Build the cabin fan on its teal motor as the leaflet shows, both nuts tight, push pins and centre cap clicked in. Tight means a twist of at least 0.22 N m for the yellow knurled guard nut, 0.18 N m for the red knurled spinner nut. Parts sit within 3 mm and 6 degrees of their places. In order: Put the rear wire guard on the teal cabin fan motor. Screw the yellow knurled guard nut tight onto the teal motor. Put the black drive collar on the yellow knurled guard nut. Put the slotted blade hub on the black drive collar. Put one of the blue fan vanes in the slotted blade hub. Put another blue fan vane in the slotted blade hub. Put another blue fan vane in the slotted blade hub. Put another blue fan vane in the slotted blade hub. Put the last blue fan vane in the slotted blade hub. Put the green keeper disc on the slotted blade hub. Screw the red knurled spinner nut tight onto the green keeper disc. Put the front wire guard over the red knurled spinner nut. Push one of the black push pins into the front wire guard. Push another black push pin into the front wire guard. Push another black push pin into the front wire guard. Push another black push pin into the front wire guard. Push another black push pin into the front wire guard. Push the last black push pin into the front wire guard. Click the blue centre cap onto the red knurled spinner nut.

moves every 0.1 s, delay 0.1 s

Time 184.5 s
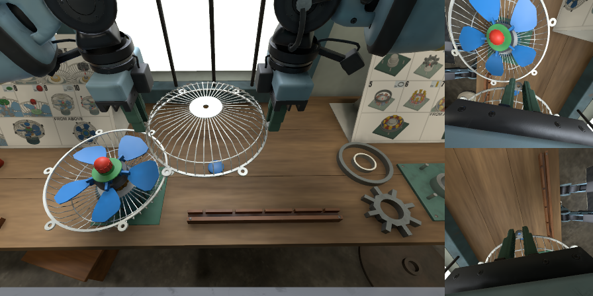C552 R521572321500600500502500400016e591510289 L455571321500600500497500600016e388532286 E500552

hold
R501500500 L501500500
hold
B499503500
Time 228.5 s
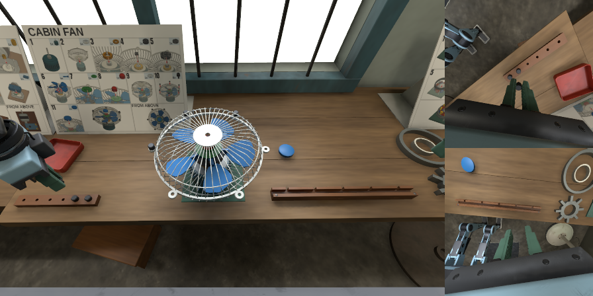C552 R594568303500600500594500533026e640530243 L413594303500600500426500568013e359541252 E500552

L553471508500469500500e525490545
L552471507499469500500e529486544
L552470508500469500500
L553471508500469500500
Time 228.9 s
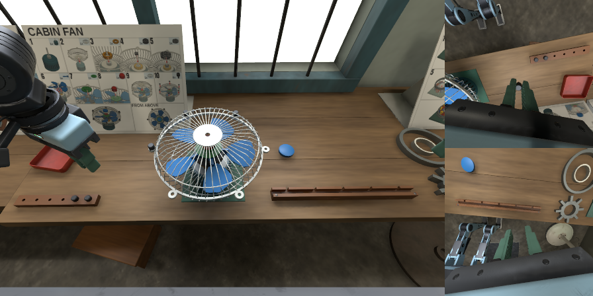C552 R594568303500600500594500533026e640530243 L437581307500600500404500527013e372535272 E500552

L553473507500469499500
L554475508500468499500
L554479508500467500500e546479529
L557487508500466500500e549480526
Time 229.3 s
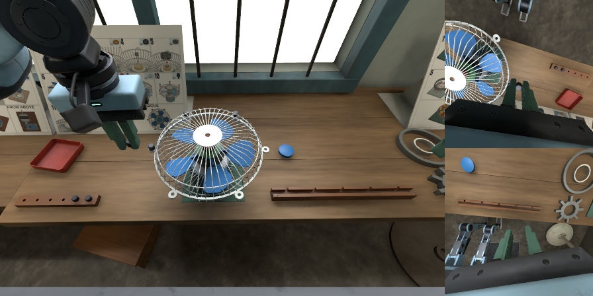C552 R594568303500600500594500533026e640530243 L457571310500600500401500486013e386529284 E500552

L559494508500465500500
L560498509500465500500
L560500509501465499500
L560500509501465499500e555490510
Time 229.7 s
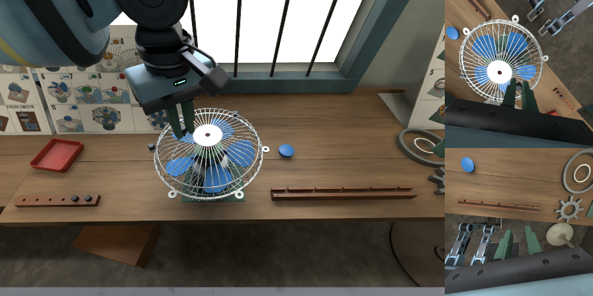C552 R594568303500600500594500533026e640530243 L486567314499600499426499433013e416522297 E500552

L560501509501464500500
L558503509501466500500
L553507508501469499500
L539514506501476499500
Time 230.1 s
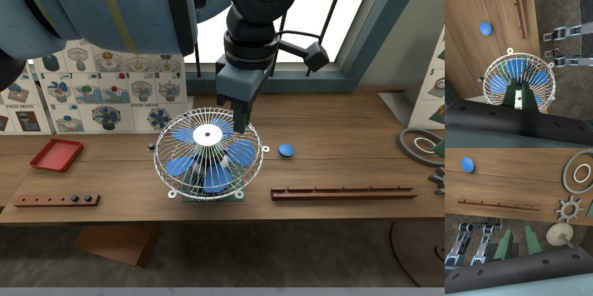C552 R594568303500600500594500533026e640530243 L509567318499600499464499407013e436519298 E500552

L524520505501485500500
L512522503500492499500
L505521501
L501512501
